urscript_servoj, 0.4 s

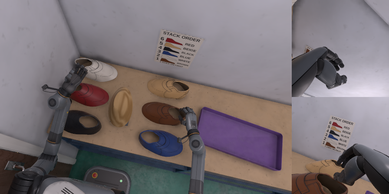R joints -10 65 4 94 -55 21 138, 592 -404 167, 54 39 -75, 82 -3 58, 24, tips 17 27 123, 25 67 124, 6 68 124, -15 69 121. L joints 15 13 3 103 -66 24 -105, 616 187 410, 26 -38 89, -89 27 37, 23, tips 17 -28 123, 25 -67 125, 6 -68 124, -15 -69 121. Torso joints 660. Camera 190 -175 1221, 40 0 -92, 19 -98 9
servoj([-0.1745, 1.1333, 0.0750, 1.6371, -0.9664, 0.3699, 2.4008]) # right
rq_move(191) # right
set_thumb([0.017, 0.027, 0.123]) # right
set_index([0.025, 0.067, 0.124]) # right
set_middle([0.006, 0.068, 0.124]) # right
set_ring([-0.015, 0.069, 0.121]) # right
servoj([0.2608, 0.2191, 0.0458, 1.7959, -1.1555, 0.4200, -1.8309]) # left
rq_move(194) # left
set_thumb([0.017, -0.028, 0.123]) # left
set_index([0.025, -0.067, 0.125]) # left
set_middle([0.006, -0.068, 0.124]) # left
set_ring([-0.015, -0.069, 0.121]) # left
set_torso([0.660])

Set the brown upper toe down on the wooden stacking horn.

servoj([-0.0103, 1.1711, -0.0885, 1.5481, -1.0332, 0.3690, 2.3825]) # right
rq_move(188) # right
set_index([0.025, 0.068, 0.124]) # right
servoj([0.2702, 0.2274, 0.0353, 1.7925, -1.1178, 0.3924, -1.8290]) # left
rq_move(187) # left
set_thumb([0.017, -0.026, 0.123]) # left
set_index([0.025, -0.068, 0.125]) # left
set_middle([0.006, -0.069, 0.125]) # left
